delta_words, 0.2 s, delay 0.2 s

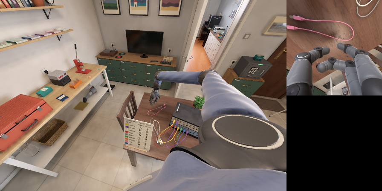R 113 888 802, -10 99 -8, -78 -13 -61, 0, tips 0 -24 172, 15 17 178, -15 -25 119. Base. Camera 1737, 0 69 72, 100 0 0

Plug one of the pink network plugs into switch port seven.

R right 56 down 10 away 22 tipnear 3 ccw 26 tipright 3t500503497i500500500m500500500 B500500500
